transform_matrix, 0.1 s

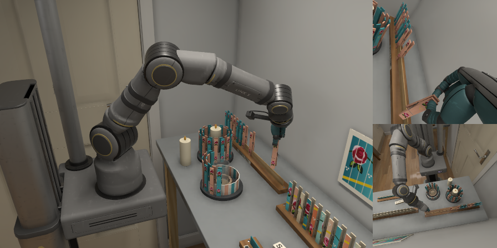R 550 -57 171, 0 -1 -100, 74 68 -1, 1, tips 15 29 90, 15 48 92, 6 37 53. Base. Camera 37 -752 634, 27 86 -43, 95 -31 -2
matrix: -0.675 0.738 -0.002 0.550 0.738 0.675 -0.005 -0.057 -0.003 -0.005 -1.000 0.171; gripper: 0.001; thumb: 0.015 0.029 0.090; index: 0.015 0.048 0.092; middle: 0.006 0.037 0.053
base: 0.000 0.000 0.000

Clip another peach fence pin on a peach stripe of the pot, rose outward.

matrix: -0.940 0.343 0.000 0.532 0.343 0.940 0.003 -0.048 0.001 0.003 -1.000 0.170; gripper: 0.000; thumb: 0.016 0.042 0.083; index: 0.018 0.035 0.083
